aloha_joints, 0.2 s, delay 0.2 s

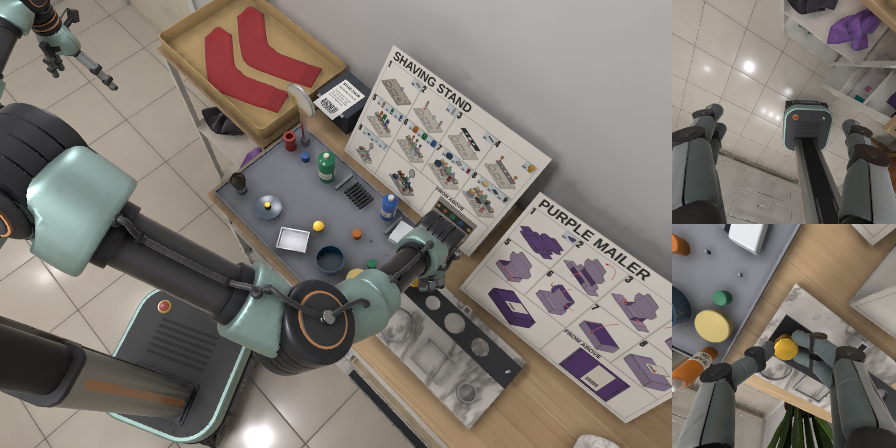R joints -17 58 65 67 -61 56, 291 -646 100, 0 0 -100, 18 -98 0, 17, tips 0 -17 145, 12 16 146, -12 17 146. L joints 14 -1 92 -1 -106 90, 491 230 189, 0 0 -100, 0 -100 0, 126, tips 0 75 145, 12 -74 147, -12 -74 147. Torso joints 918. Base. Camera -39 -587 1032, 39 14 -91, 33 -95 0
[0.249, -0.017, 1.605, -0.017, -1.855, 1.570, 1.00, 0.000, 0.075, 0.145, 0.012, -0.074, 0.147, -0.012, -0.074, 0.147, -0.290, 1.009, 1.141, 1.167, -1.073, 0.981, 0.13, 0.000, -0.017, 0.145, 0.012, 0.016, 0.146, -0.012, 0.017, 0.146, 0.918, 0.000, 0.000, 0.000]

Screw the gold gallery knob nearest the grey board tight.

[0.248, -0.016, 1.606, -0.015, -1.855, 1.570, 1.00, 0.000, 0.075, 0.145, 0.012, -0.074, 0.147, -0.012, -0.074, 0.147, -0.282, 1.006, 1.138, 1.161, -1.081, 1.922, 0.01, 0.000, 0.008, 0.132, 0.012, -0.003, 0.138, -0.012, -0.003, 0.138, 0.918, 0.000, 0.000, 0.000]
